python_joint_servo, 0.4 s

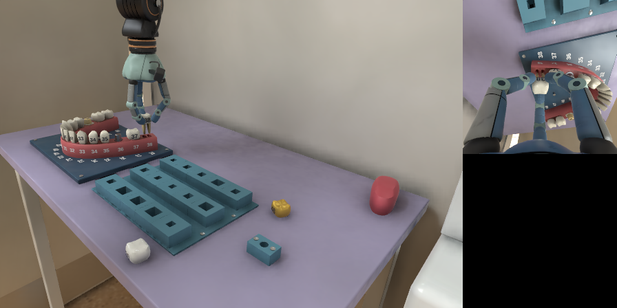R joints -16 27 85 -3 59 -120, 509 149 99, -1 0 -100, -74 68 1, 27, tips 0 -17 146, 15 9 147, -25 14 148. Torso joints 198. Base. Camera 94 -510 335, 68 62 -40, 68 -73 4
arm.servo_j([-0.278, 0.468, 1.480, -0.051, 1.030, -2.099])
arm.gripper.move(0.027)
arm.move_thumb(0.000, -0.017, 0.146)
arm.move_index(0.015, 0.009, 0.147)
arm.move_middle(-0.025, 0.014, 0.148)
torso.move(0.198)
base.move(0.000, 0.000, 0.000)

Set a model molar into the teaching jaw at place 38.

arm.servo_j([-0.276, 0.503, 1.507, -0.053, 0.967, -2.098])
arm.gripper.move(0.012)
arm.move_thumb(0.000, -0.015, 0.146)
arm.move_index(0.011, 0.009, 0.145)
arm.move_middle(-0.018, 0.011, 0.146)
